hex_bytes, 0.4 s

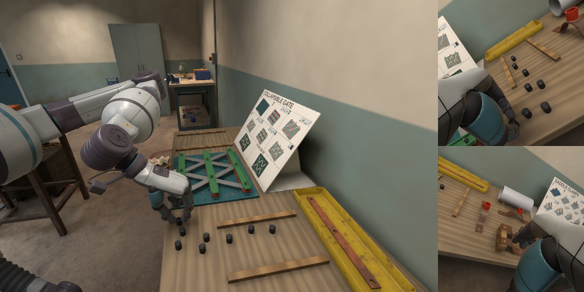R -190 252 57, 0 100 0, 99 0 -17, 119, tips 21 -14 152, 30 130 154, 6 130 155. L -122 401 394, 7 100 1, -98 7 -17, 1, tips 21 -43 153, 24 -75 154, 8 -54 90. Camera 424, -1 43 90, 100 2 0

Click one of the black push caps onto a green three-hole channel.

8018008008008008000008008008008008008008008008005987CA5EE800800800FFF80A7F27FC8018117FC8017F67B9
